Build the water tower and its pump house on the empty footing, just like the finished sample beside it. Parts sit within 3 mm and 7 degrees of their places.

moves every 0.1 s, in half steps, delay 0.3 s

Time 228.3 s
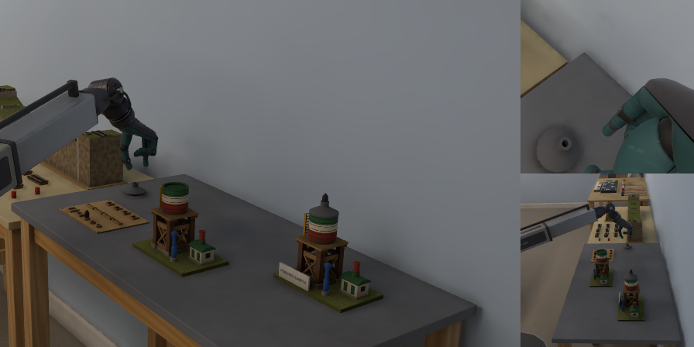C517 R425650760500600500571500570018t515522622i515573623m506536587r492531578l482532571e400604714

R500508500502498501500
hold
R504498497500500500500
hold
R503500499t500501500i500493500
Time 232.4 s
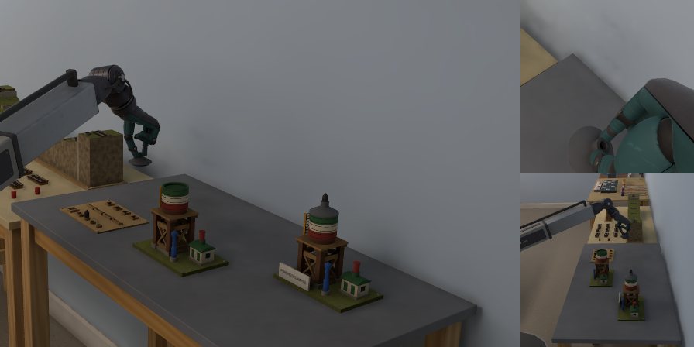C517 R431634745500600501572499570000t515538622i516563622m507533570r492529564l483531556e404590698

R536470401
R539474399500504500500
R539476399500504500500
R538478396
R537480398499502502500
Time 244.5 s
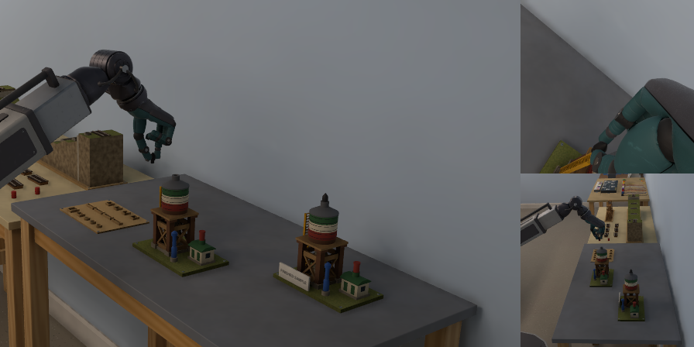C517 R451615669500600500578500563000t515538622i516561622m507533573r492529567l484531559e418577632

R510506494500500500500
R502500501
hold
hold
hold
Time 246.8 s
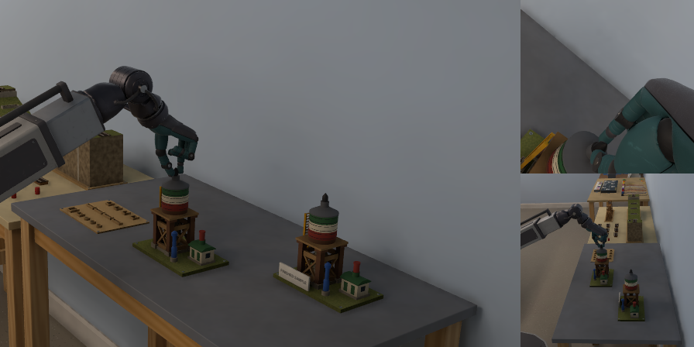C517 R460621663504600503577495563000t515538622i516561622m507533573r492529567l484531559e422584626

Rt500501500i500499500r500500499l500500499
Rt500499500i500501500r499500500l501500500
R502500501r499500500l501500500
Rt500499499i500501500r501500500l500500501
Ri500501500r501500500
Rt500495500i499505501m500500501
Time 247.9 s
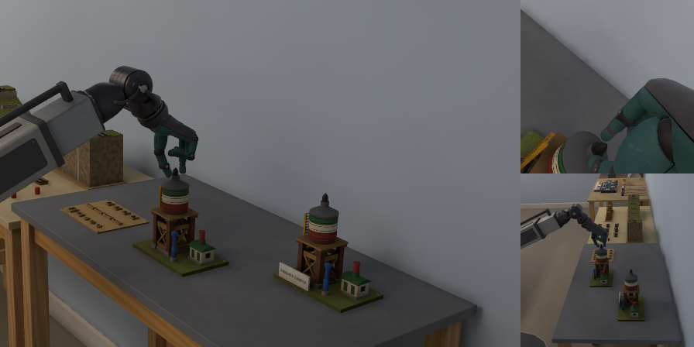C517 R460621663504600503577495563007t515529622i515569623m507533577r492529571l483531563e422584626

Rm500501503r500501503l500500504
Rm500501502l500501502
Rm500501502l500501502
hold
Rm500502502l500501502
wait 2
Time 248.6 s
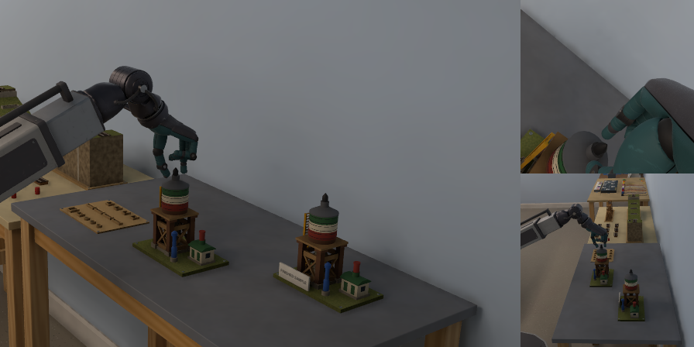C517 R460621663504600503577495563012t515526622i515569623m507536586r492531578l482531570e422584626

R501488498t500497500i500502500l500501501
R501474498t500494500i500506500
R502452501t500491500i500509500
R504434502t500489500i500511500
R502418501t500489500i500510499
R502418501t500493500
R502432501
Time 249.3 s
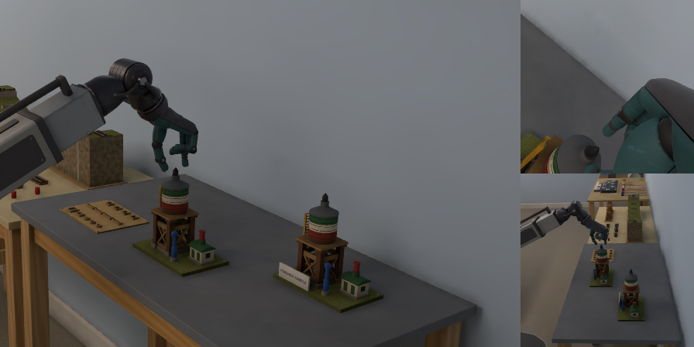C517 R460614663504600503577495563023t515519622i515577623m507536587r492531578l482532570e422575627

R504454502
R503476499
hold
hold
hold
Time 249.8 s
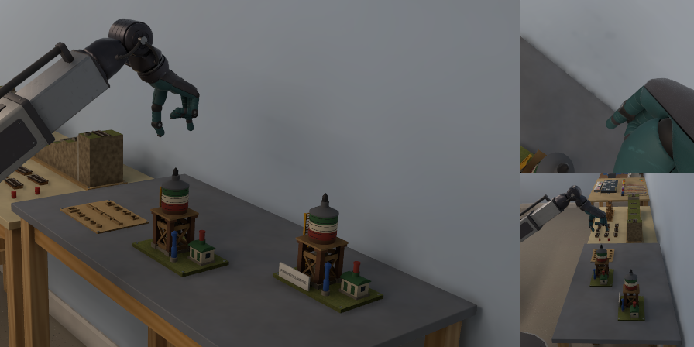C517 R460597663504600503578495563035t515510622i515585623m507537587r492531578l482532570e423562627

hold
hold
hold
hold
hold
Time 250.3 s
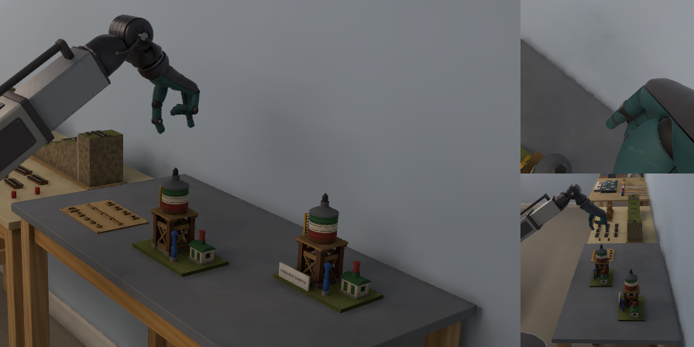C517 R460596663504600503578495563035t515510622i515585623m507536587r492531578l482532570e423562627

hold
hold
hold
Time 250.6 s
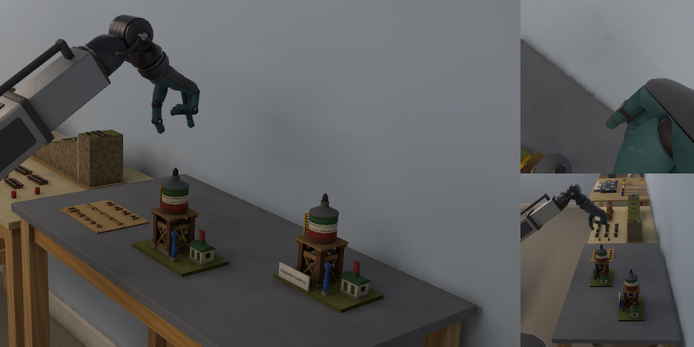C517 R460596663504600503578495563035t515510622i515585623m507536587r492531578l482532570e423562627

R502500501
done
